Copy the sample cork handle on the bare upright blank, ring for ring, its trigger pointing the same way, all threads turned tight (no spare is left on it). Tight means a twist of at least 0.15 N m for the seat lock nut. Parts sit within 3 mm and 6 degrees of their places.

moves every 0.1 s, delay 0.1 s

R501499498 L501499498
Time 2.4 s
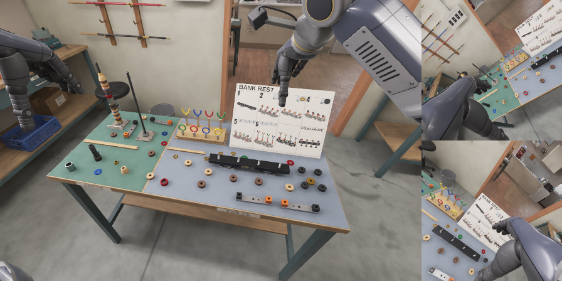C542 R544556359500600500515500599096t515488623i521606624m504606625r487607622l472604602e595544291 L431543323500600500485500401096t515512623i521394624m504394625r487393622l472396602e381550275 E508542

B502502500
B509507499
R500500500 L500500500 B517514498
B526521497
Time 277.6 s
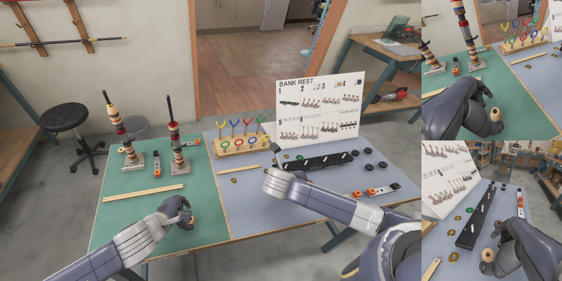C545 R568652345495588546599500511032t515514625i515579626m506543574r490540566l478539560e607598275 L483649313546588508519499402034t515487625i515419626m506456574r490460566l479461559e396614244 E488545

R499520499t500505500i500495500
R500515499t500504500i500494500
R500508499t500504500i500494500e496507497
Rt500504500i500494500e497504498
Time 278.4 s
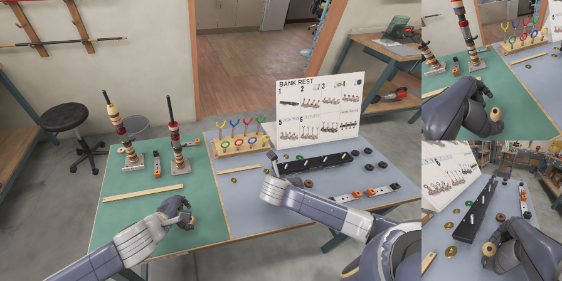C545 R568658345495588547599500511018t515523625i515567626m507543574r490540566l478539560e605602274 L483649314546588508519499402034t515487625i515419626m506456574r490460566l479461559e396614244 E488545

Rt500503499i501496499
R499498499t500508498i501492498m500500498r500500498l501500498
R499488499500499500500t500511497i501489496m500500497r500500497e500503496
R497474498500496500500t500507498i500493498m500500497l501500497
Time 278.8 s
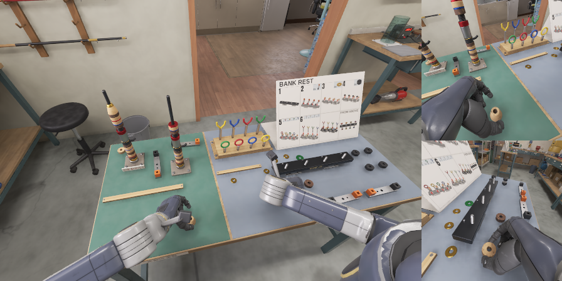C545 R568654345494588546599500512016t515524624i515565625m507544572r490540564l479539558e605602273 L483649313546588508519499402034t515487625i515419626m506456574r490460566l479461559e396614244 E488545

R490463494500491500500t500506499i500495499m500500497r500500497
R482458489500486499500i501495499m500500497r500500497l500500497e511483502
R473461483501484500500m500500497r500500497e508484505
R466467480500483500500t501507499i501493498m500500497l500501498e503489510
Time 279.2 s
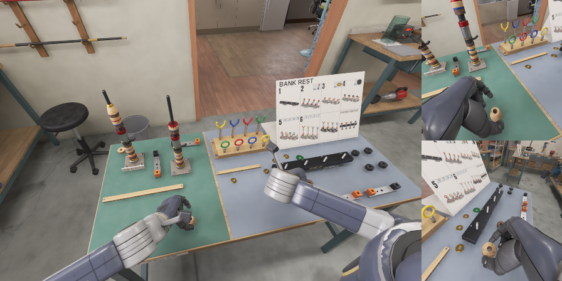C545 R560639341486588545596500530016t515523624i515566626m507544569r490540561l479539555e609597273 L483649313546588509519499402034t515487625i515419626m506456574r490460566l479461559e396614244 E488545

R462470482500483500500t501509498i501491498m500500497r500501498l500501498e496490519
R460470487500484500500t501510498m500500497r500501498e493488528
R460468494500484500500t501511497i502490497m500500497r500501497l500501498e489489532
R460467501500483500500t501512498i502488497e485490533
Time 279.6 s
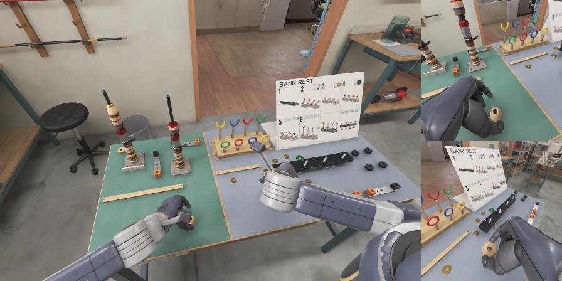C545 R543626336476588540585500553016t515524624i515566626m507544565r490541559l479540553e606592284 L483649314546588508519499402034t515487625i515419626m506456574r490460566l479461559e396614244 E488545

R461466508500483500500m500501498l500501498e484490533
R462466512500483500500r499501499e482487532
R464466516500483500500l500501499e483483529
R465466519500484501500e484481526
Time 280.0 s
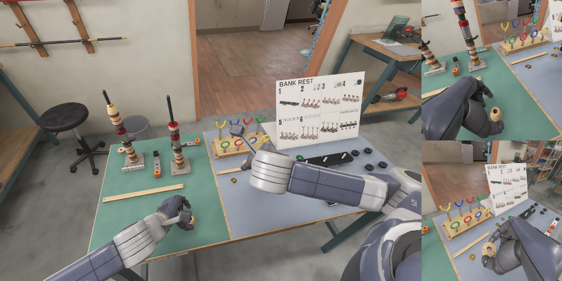C545 R524609342466589531567500575016t515524625i515565626m507545563r490542557l478542551e599586298 L483649313546588508519499402034t515487625i515419626m506456574r490460566l479461559e396614244 E488545

R465466520500484501500t501512497m500500499r500501499e484481524
R466466521501483501500e485480520
R466466523501483501500e485480518
R467466523501483500500e484480517
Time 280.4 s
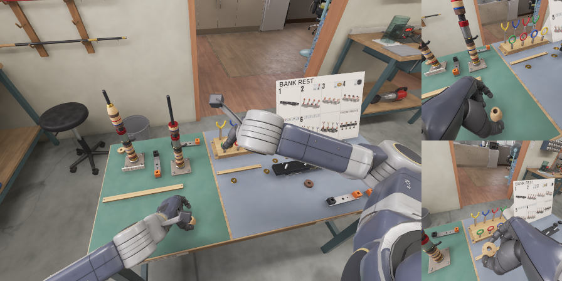C545 R511596350459589522549500587016t515524624i515566626m507545563r490542556l478542551e592577308 L483649313546588509519499402034t515487625i515419626m506456574r490460566l479461559e396614244 E488545

R467467523501484500500e481481517
R466467523500484501500e479484516
R466466523500483501500e476488515
R466467523501484500500
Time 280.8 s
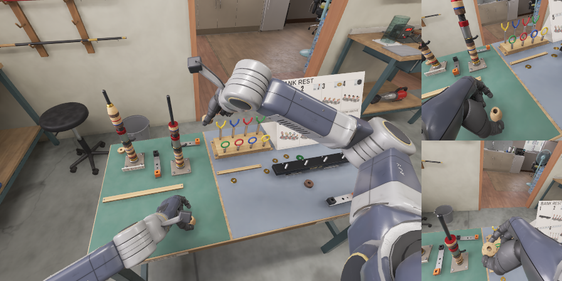C545 R495581361455589511525501597016t515524624i515566626m507545563r490542556l478542551e582569316 L483649313546588509519499402034t515487625i515419626m506456574r490460566l479461559e396614244 E488545

R466469522501485500500
R466470520501487501500
R471478515501493501500
R478488509
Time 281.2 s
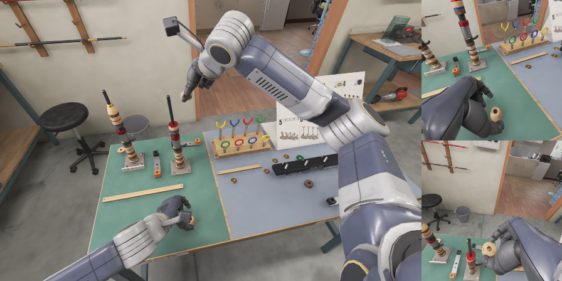C545 R480569370454589503506500600016t515524624i515566626m507545563r490542556l478542551e570562321 L483649313546588509519499402034t515487625i515419626m506456574r490460566l479461559e397614243 E488545

R489495503t501509498i501490497
Rt501506499i501493498
R501499499t501505499i501495498m500500502r500500501l501499501
Rm500500503r500500502l501499502
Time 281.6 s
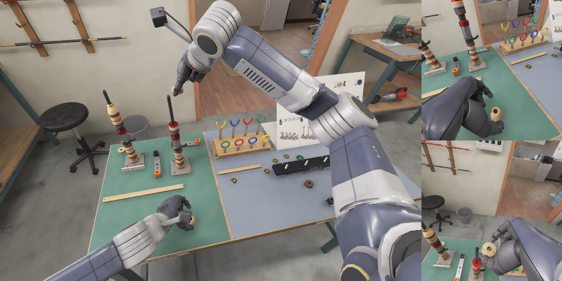C545 R478568370453588503507500600017t516523624i515566625m507545564r490542557l478541551e567561322 L483649313546588509519499402034t515487625i515419626m506456574r490460566l479461559e396614244 E488545

R499500499i500495499
R494501500t500505499m500500502r500500502
R489501500
R486501500e489494503
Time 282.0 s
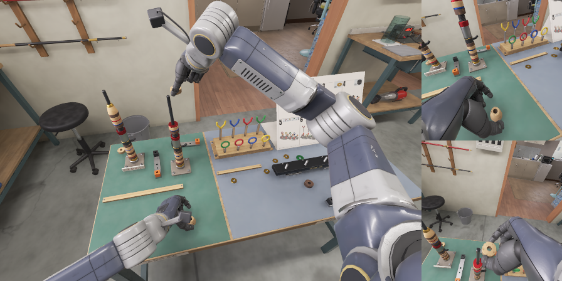C545 R475569371453588503507500600017t516524624i515566625m507544566r490542559l479541553e564561323 L483649313546588508519499402034t515487625i515419626m506456574r490460566l479461559e396614244 E488545

R486501500500500500500
R490502500
R494504499
R498506499
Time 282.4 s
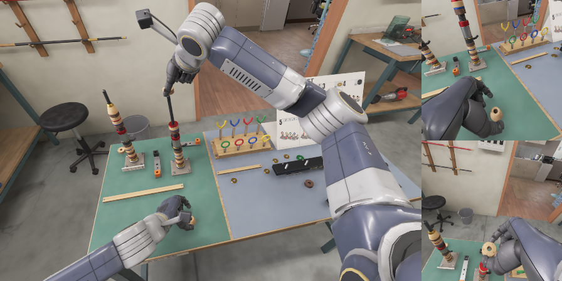C545 R470570371453588503507500600017t516524624i515566625m507544566r490542559l479541553e561560323 L483649313546588508519499402034t515487625i515419626m506456574r490460566l479461559e397614244 E488545

R500507499
R501509499
R501512499
R501521499
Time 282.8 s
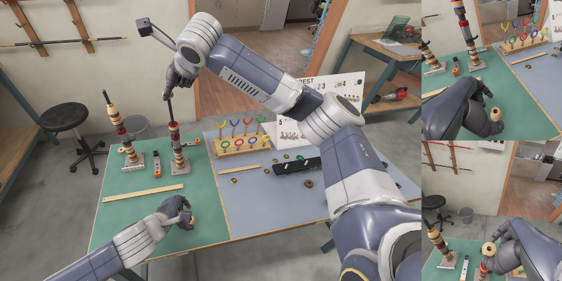C545 R470574371453588503507500600017t516523624i515566625m507544566r490542559l479541553e562562323 L483649313546588509519499402034t515487625i515419626m506456574r490460566l479461559e396614244 E488545

R501530499
R501538499e505520497
R500543499e506521496
R501538499
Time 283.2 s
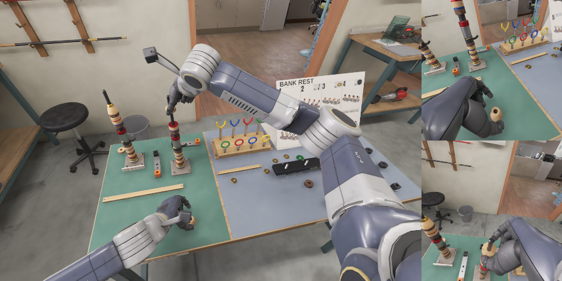C545 R470592371453588503507500600017t516523624i515566625m507544566r490542559l479541553e564571322 L483649313546588508519499402034t515487625i515419626m506456574r490460566l479461559e396614244 E488545

R501529499
R500517499t499506499m500500501r500499500l500500501
R500509499
hold
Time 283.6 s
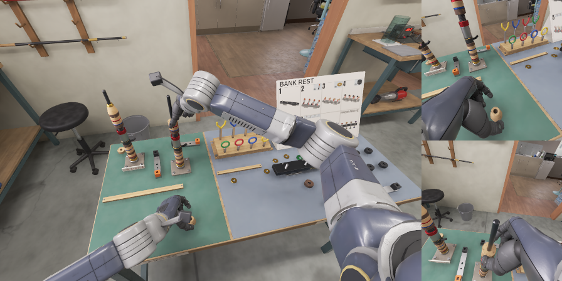C545 R470599371453588503507500600017t515523624i515566625m507544567r490541559l478541554e565577321 L483649313546588509519499402034t515487625i515419626m506456574r490460566l479461559e397614244 E488545

R501501499i501494499
hold
hold
Rt500507499
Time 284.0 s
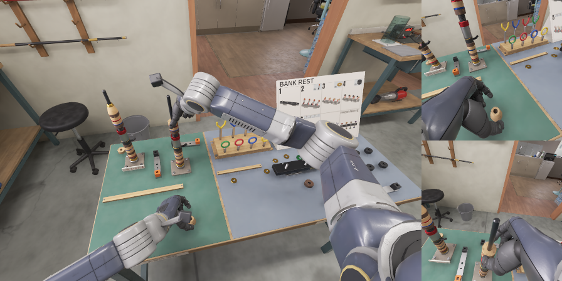C545 R471599371453588503507500600017t515523624i515565625m507544567r490541559l478541554e565577320 L483649313546588509519499402034t515487625i515419626m506456574r490460566l479461559e397614244 E488545

Rt500508499i501493498m500500499r500501499l500500499
Rt500509498i501492498m500500498r500501498l500500498
Rt500510498i501491497m500500497l500501498
Rt500507499i501495499r500501498
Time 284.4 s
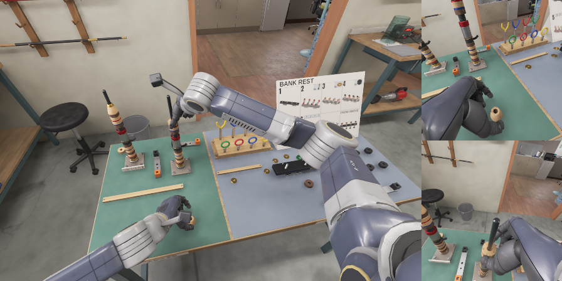C545 R471599371453588503507500600016t515524624i515564625m507544564r490542557l478541552e565577320 L483649313546588509519499402034t515487625i515419626m506456574r490460566l479461559e397614244 E488545

Rt500506499m499500500r499500500l501500500
Rm499500502r500500501l501499501
hold
Rt500504499i500496499m500500501 L500501499t500497500i500503500
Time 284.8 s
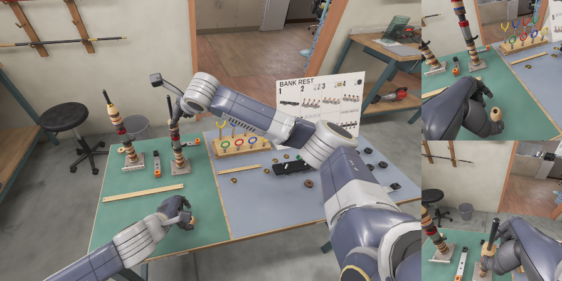C545 R471599371453588503507500600017t515523624i516566626m506544566r490542558l479541553e565577320 L483649313546588509519499402034t515487625i515419626m506456574r490460566l479461559e397614244 E488545

R501500499t500502500i500498500m500500499 L500509499t500495500i500505500
R504500499t500499500i500501500r500500499l500501499 L501518499501500500500
R514498498t500498500i500502500 L501520499t500496500i500506500
R526496497500502500500t500497500i500503500 L501516499t500496500i500506500
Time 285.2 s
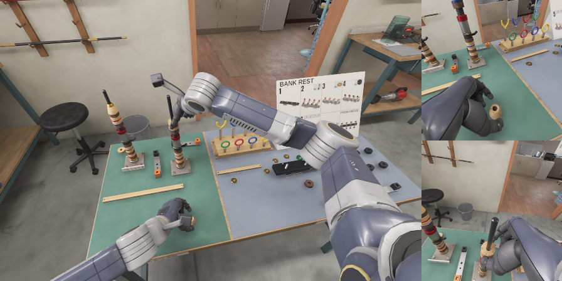C545 R475599371453588504507500600019t516522624i516567626m506544565r490542557l478542552e568578320 L483656313546588509519500402026t515482625i515425626m507456574r490460566l479461559e397615241 E488545

R536496495500508500500t500494500i500508500m500500502r500499502l500499501e525501492 L501509499t500496500i500506500
R542499493500514500500t500490500i500514500m500499505e524501491 Lt500496500i500506500
R542505492500517500500t500493500m500500506r500498506l501497503e523506489 Lt500496500i500507500
R541511492500518500500m500500506l501498503e520510488 Lt499495500i500507500
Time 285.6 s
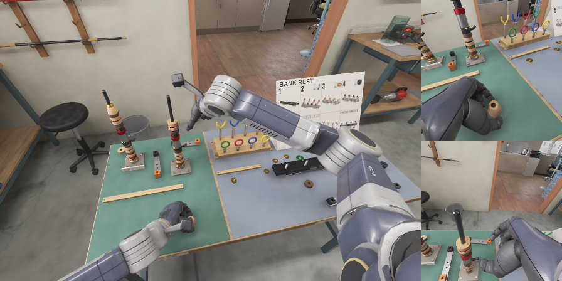C545 R490599369455588512525500597033t516513625i516579626m506543569r490541560l478540554e578580315 L483658313546588509519500402019t516479625i515432626m507457574r490460566l479461559e397616241 E488545

R540515491500519500500m500500505r500499504l501499505e518512487 Lt499495500i500507500
R539516490500519500500r500500502l500501504e517512487 Lt499494500i500507500
R539517490500519499500r500500502l500500503e514512487 Lt499498499i500503499
R539517491499519499500i499500500e514513486 L500499499t500493499i501507498m500500499r500500499
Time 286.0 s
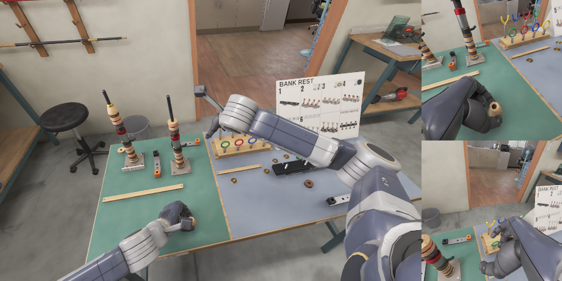C545 R508606365460588525552500586035t516512625i516581626m506543574r490540565l479539559e586585309 L483657313546588509519500402014t516476625i515437626m507457574r490460566l479461559e397616241 E488545

R539517491499518500500l500500501e515513484 L500489500t500489497i502510496m500500497r500500497l500500498
R539518490500518500500r500500501e513512484 L499476501t501490498i502509497
R538517490500519499500 L495463505t501494498i501505498m500500497r500500497l501500497e494491514
R538516491500519499500 L490455509m500500497r500500497e492486519
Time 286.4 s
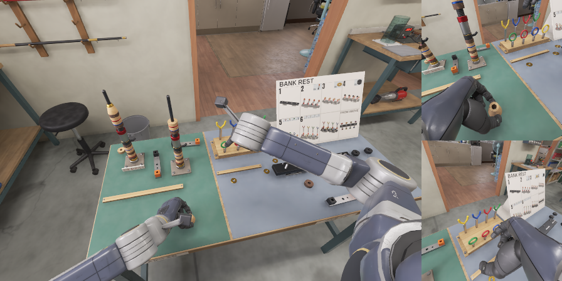C545 R525614362468588535573500568035t516512625i515581626m506543574r490540566l479539560e592591302 L482648315546588509519500402014t515476625i516437625m507456571r490460563l479461557e396614244 E488545

R538517491500518499500 L484454515m500500497l500500498e490483519
R539517491500518500500 L479457521500500500500t500494499i500506499m500500497r500499498l500499498e487479520
R538517491500519500500 L477459523e486475520
R538517491500519500500 L477460524e486473517
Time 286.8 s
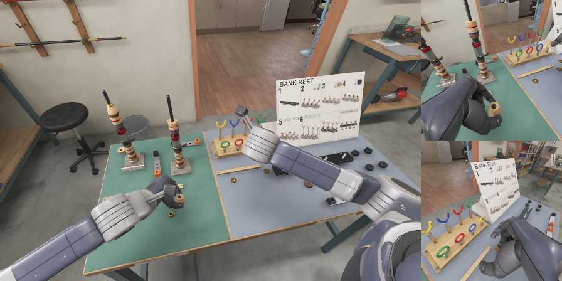C545 R544623358480588543591500542035t516512625i515581626m506543574r490540566l479539560e597596293 L473627325546588509519500402014t515476624i515437626m507456567r491459560l479460555e390605252 E488545

R538517491500519499500 L476461525r499499499l500499499e487472515
R538517491499519499500 L476461524e488472514
R538517491499518500500 L475461524e490473513
R538517491500518500500 L475460525e492473513
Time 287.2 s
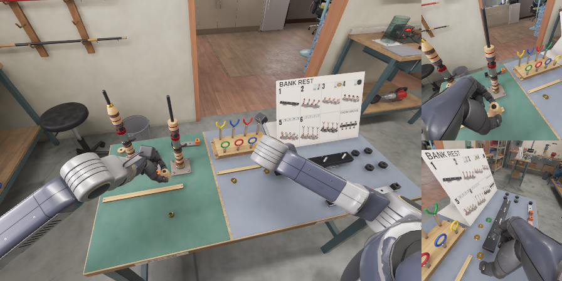C545 R560630355491588546598500518035t516512625i515581626m506543574r490540566l479539560e600601285 L463612335546588509519500402014t515476624i515437626m507456567r490459559l479459554e385593259 E488545

R538516491500519500500 L476460525e493473512
R538517491500519500500 L476461524e495473512
R538517492500518499500 L475461524e496475511
R538517492500518499500 L475461524e498475512
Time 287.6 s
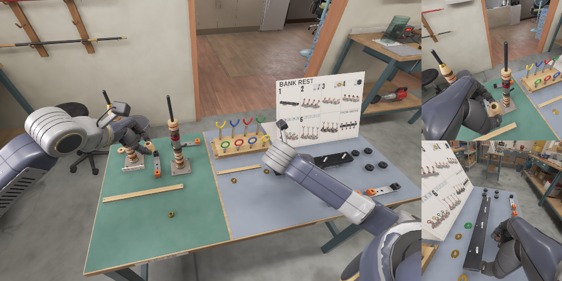C545 R577637351505588547599500490035t516512625i515581626m506543574r490540566l479539560e602604277 L453595346546588509519500402014t515476624i515437626m507456567r490459559l478459554e382581264 E488545

R538517492500518500500 L476461524
R537519492500516500500 L476461525
R529520493500510500500 L476461525
R520519494e502502488 L479462524
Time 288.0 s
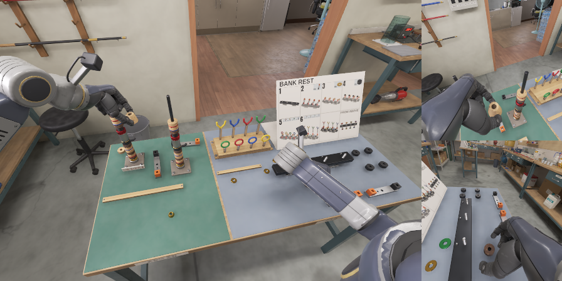C545 R593646348515588544595500468035t516512625i515581626m506543574r490540566l479539560e602608270 L442577358546588509519500402014t515476624i515437626m507456567r490459559l478459554e383570270 E488545

R510511497 L489469519
L498479513
L501490507
L501497502
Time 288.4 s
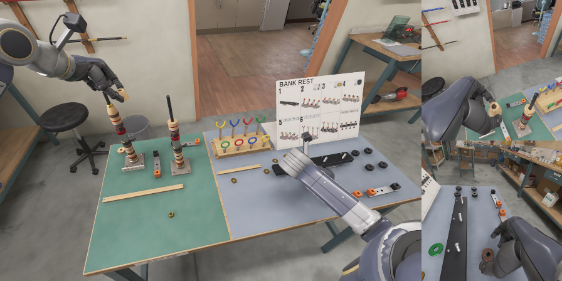C545 R595649347515588544595500468035t516512625i515581626m506543574r490540566l479539560e602608268 L440568364546588509519500402014t515476624i515437626m507456567r490459559l478459554e386563275 E488545

hold
hold
hold
hold
R500510499t499505500i500495500
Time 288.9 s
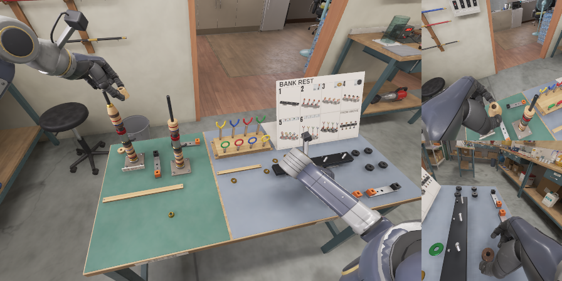C545 R595649347515588544595500468035t516513625i515581626m506543574r490540566l479539560e603608268 L440568364546588509519500402014t515476624i515437626m507456567r490459559l478459554e386563275 E488545

R500520499
R500521499i500495500
R500515499t500504500i500494500
R500508498t500504500i500494500
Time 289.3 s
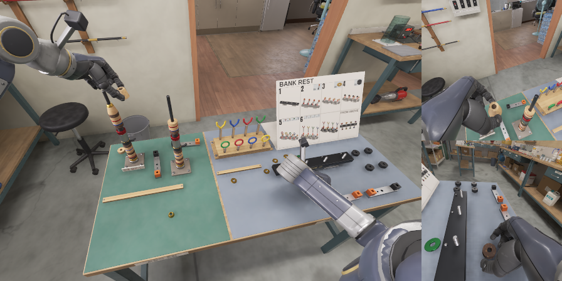C545 R595657347515588544595500468027t515517625i515576626m506543574r490540566l479539560e600611267 L440568364546588509519500402014t515476624i515437626m507456567r490459559l478459554e386563275 E488545

Rt500504500i500494500
Rt500504500i500494500
Rt500505500i500494500 Lt502494499
Rt500505500i500493500
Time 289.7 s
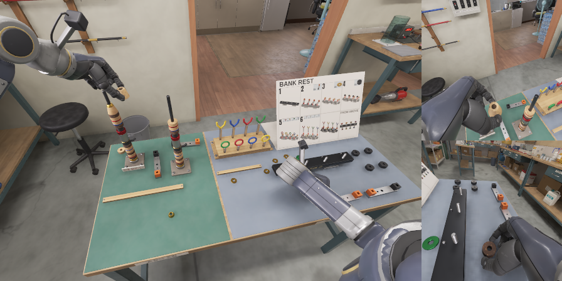C545 R595658347515588544595500468019t515522625i515568626m506543574r490540566l479539560e600611266 L440568364546588509519500402014t516476624i515437626m507456567r490459559l478459554e386563275 E488545

Rt500505500i501493500
Rt500503499i501496499
R500498500t500507498i501493497m500500499r500500499l500500499
R499487500500498500500t501509498i501491497m500500497r500500497l501500497e505494504
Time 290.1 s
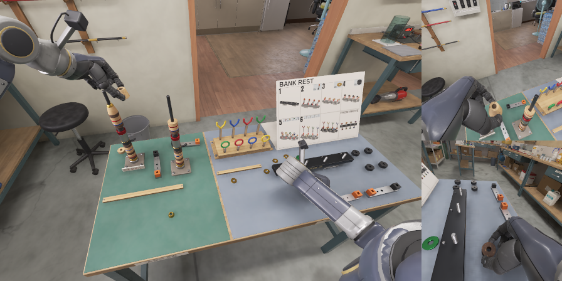C545 R595657347515588544595500468016t515523624i515566625m506544573r490540566l479539559e600611266 L440568365546588509519500402014t517476624i515437626m507456567r490459559l478459554e386563275 E488545

R497474500500496500500t500506499i500495499e509489504 Lt499494499
R489463500500490500500m500500497r500500497e511486503
R480457502500485500500m500500497r500500497l500500498e511485505
R470459504500482500500t501506499i501494499m500500497e507486512
